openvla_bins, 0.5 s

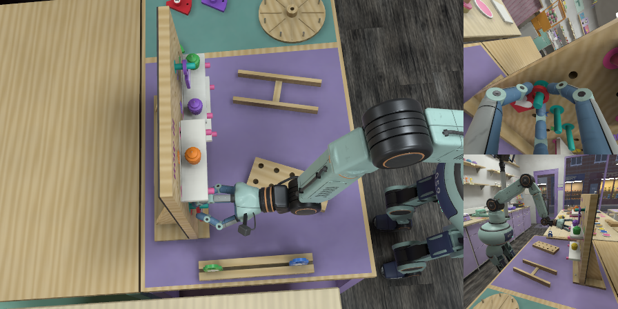R -76 123 1226, -98 10 19, -14 -98 -17, 29, tips 0 -23 146, 18 10 146, -21 12 146. Base. Camera 1368, -6 -35 -94

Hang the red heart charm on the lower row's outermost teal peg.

128 128 128 128 128 128 87 128 114 130 137 133 129 115 138 131 128 128 128
